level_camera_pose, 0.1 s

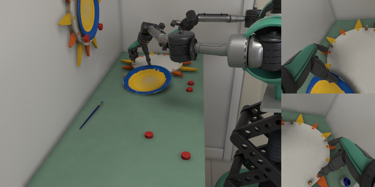R 156 535 1534, -10 99 -7, -56 0 83, 96, tips 15 -13 123, 24 106 124, 6 106 125, -10 40 66, -22 39 60. L -12 536 1400, 10 99 8, 69 -1 -73, 96, tips 15 12 123, 24 -106 124, 7 -106 125, -10 -40 66, -21 -39 60. Base. Camera 603, -1 46 89, 100 3 0
R539634634490599493444500583096t500500500i500500500m500500500r500500500l500500500 L497634600510599508569499427096t500500500i500500500m500500500r500500500l500500500 B500500500

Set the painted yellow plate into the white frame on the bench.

R539637633490599493444500583096l500500499 L497637600510599509569500428096
